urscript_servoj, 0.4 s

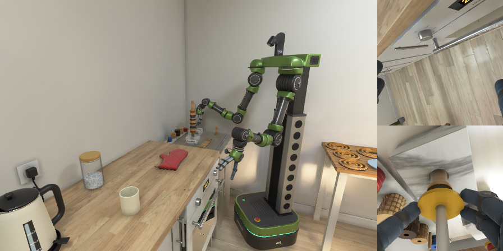R joints 34 14 104 4 -75 -154, 559 -478 975, 27 22 -94, -62 79 1, 45, tips 0 -31 145, 12 32 147, -12 31 147. L joints 26 14 99 0 -110 0, 583 464 936, 61 29 -74, -66 -32 -68, 126, tips 0 75 145, 12 -74 147, -12 -74 147. Torso joints 666. Base. Camera 967 1431 1513, -17 -95 -28, -98 18 -1
servoj([0.5956, 0.2509, 1.8201, 0.0683, -1.3061, -2.6911]) # right
rq_move(164) # right
set_thumb([0.000, -0.031, 0.145]) # right
set_index([0.012, 0.032, 0.147]) # right
set_middle([-0.012, 0.031, 0.147]) # right
servoj([0.4540, 0.2408, 1.7213, 0.0038, -1.9153, -0.0022]) # left
rq_move(0) # left
set_thumb([0.000, 0.075, 0.145]) # left
set_index([0.012, -0.074, 0.147]) # left
set_middle([-0.012, -0.074, 0.147]) # left
set_torso([0.666])
set_base([0.000, 0.000, 0.0000])

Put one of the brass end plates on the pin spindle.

servoj([0.5944, 0.2338, 1.7937, 0.0670, -1.2592, -2.6929]) # right
rq_move(157) # right
set_thumb([0.000, -0.033, 0.145]) # right
set_index([0.012, 0.034, 0.147]) # right
set_middle([-0.012, 0.033, 0.147]) # right
set_base([0.000, 0.000, 0.0002])
